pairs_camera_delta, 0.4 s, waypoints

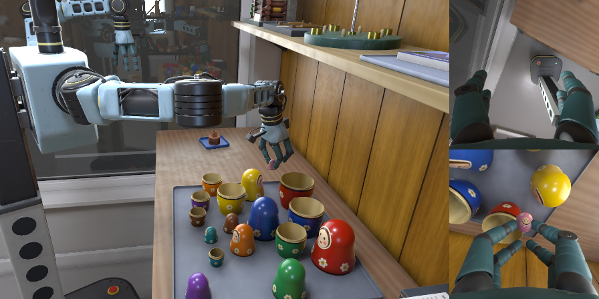R 160 31 1007, 18 83 52, -51 -37 78, 17, tips 19 -16 131, 19 17 131, -19 11 129, -19 -11 129. L -395 -339 1332, -2 91 41, 58 35 -74, 112, tips 19 66 131, 19 -66 131, -19 -66 131, -19 66 131. Base. Camera 588, 2 -91 -41

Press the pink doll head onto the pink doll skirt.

R: position x=+46 y=-1 z=+72 rotation rx=+0.9 ry=-25.6 rz=-12.2 grip=-15 thumb thumb_x=+0 thumb_y=+4 thumb_z=-1 index index_x=+0 index_y=-6 index_z=-3 middle middle_x=+0 middle_y=+0 middle_z=+0 ring ring_x=+0 ring_y=+0 ring_z=+0 | L: position x=+0 y=+0 z=+0 rotation rx=-0.1 ry=+0.0 rz=+0.0 | base forward=+0 left=+0 turn_left=+0.0
